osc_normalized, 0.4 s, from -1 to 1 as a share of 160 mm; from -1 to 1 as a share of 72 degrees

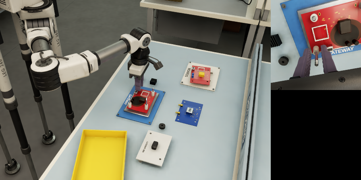R 648 126 45, 0 0 -100, 28 -96 0, 22. Base. Camera 1214 -689 837, -45 63 -63, 81 59 1

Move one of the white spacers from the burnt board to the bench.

[0.000, 0.000, 0.000, 0.000, 0.000, 0.000, 0.85, 0.000, 0.000, 0.000]
